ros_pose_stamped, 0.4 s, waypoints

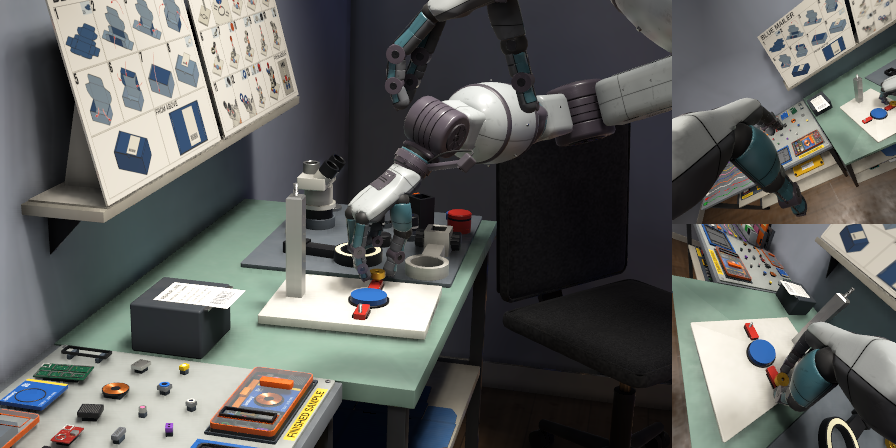R 744 6 51, 0 0 -100, 79 61 0, 12, tips 21 35 153, 24 81 155, 9 55 81. L 567 445 426, 0 0 -100, -100 0 0, 119, tips 22 14 152, 30 -130 154, 6 -130 154. Base. Camera 436 1715 662, 21 -93 -30, -98 -22 1
right_pose: {position: {x: 0.7438, y: 0.0059, z: 0.0508}, orientation: {x: 0.439, y: 0.899, z: -0.001, w: 0.001}}
right_gripper: {position: 0.0122}
right_thumb: {thumb_x: 0.0209, thumb_y: 0.0351, thumb_z: 0.1529}
right_index: {index_x: 0.0237, index_y: 0.0805, index_z: 0.1552}
right_middle: {middle_x: 0.0090, middle_y: 0.0549, middle_z: 0.0814}
left_pose: {position: {x: 0.5669, y: 0.4447, z: 0.4261}, orientation: {x: 0.707, y: -0.708, z: 0.001, w: 0.000}}
left_gripper: {position: 0.1190}
left_thumb: {thumb_x: 0.0215, thumb_y: 0.0136, thumb_z: 0.1519}
left_index: {index_x: 0.0299, index_y: -0.1296, index_z: 0.1536}
left_middle: {middle_x: 0.0058, middle_y: -0.1301, middle_z: 0.1545}
base: {forward: 0.0000, left: 0.0000, turn_left: 0.000}

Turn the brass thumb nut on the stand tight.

right_pose: {position: {x: 0.7440, y: 0.0059, z: 0.0508}, orientation: {x: 0.439, y: 0.899, z: -0.002, w: 0.001}}
right_gripper: {position: 0.0017}
right_thumb: {thumb_x: 0.0013, thumb_y: 0.0429, thumb_z: 0.1530}
right_index: {index_x: 0.0425, index_y: 0.0726, index_z: 0.1554}
right_middle: {middle_x: 0.0089, middle_y: 0.0549, middle_z: 0.0857}
left_pose: {position: {x: 0.5669, y: 0.4446, z: 0.4262}, orientation: {x: 0.707, y: -0.708, z: 0.001, w: 0.000}}
base: {forward: 0.0001, left: 0.0001, turn_left: 0.000}
